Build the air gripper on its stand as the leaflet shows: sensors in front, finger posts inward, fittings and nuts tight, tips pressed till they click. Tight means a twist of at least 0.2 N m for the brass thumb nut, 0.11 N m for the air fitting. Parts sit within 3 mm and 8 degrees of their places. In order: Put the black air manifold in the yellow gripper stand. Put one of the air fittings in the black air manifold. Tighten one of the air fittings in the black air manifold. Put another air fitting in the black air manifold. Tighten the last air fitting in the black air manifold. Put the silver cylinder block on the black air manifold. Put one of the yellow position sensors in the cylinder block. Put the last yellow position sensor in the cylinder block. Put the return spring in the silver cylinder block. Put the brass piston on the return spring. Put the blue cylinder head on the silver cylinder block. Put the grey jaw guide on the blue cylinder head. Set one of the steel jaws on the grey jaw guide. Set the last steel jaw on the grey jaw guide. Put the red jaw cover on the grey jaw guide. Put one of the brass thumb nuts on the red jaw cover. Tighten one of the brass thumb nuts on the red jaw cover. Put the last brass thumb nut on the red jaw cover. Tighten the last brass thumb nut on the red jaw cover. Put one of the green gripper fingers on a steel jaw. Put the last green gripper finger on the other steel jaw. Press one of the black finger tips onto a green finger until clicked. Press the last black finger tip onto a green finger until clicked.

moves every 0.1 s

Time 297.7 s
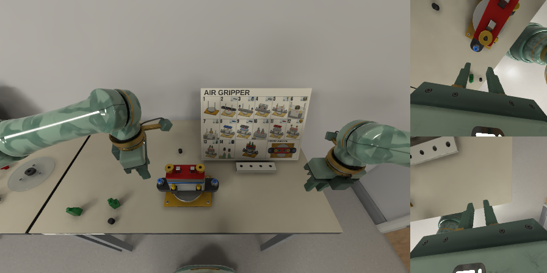C548 R581617302500600501600500500022e634544256 L455605308500600500530500405037e388561284 E500548

L444526484500482500500
L444526485500484500500
L447527485499487500500
L452527486499489500500
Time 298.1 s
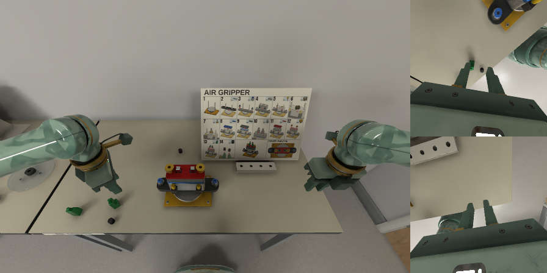C548 R581616302500600501600500500022e634544257 L432616302501600500552499415037e372562262 E500548

L463528490500493501500
L476526494501496501500
L489520496
L496513498500500500500
